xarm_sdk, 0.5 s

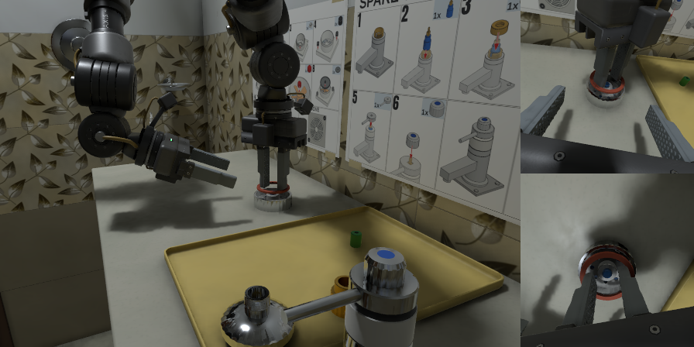R 616 -110 45, 0 0 -100, 34 -94 0, 27. L 536 -70 71, 83 -41 -38, -44 -90 0, 96. Camera 210 -609 264, 57 76 -30, 80 -60 -1
right.set_servo_cartesian([615.5, -109.5, 45.0, -179.9, 0.2, 19.8])
right.set_gripper_position(207)
left.set_servo_cartesian([536.4, -70.0, 71.4, 179.9, -67.9, -26.0])
left.set_gripper_position(742)

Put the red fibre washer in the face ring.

right.set_servo_cartesian([615.0, -109.8, 35.2, -179.9, 0.2, 19.7])
right.set_gripper_position(225)
left.set_servo_cartesian([536.3, -70.1, 71.4, 179.9, -67.9, -26.0])
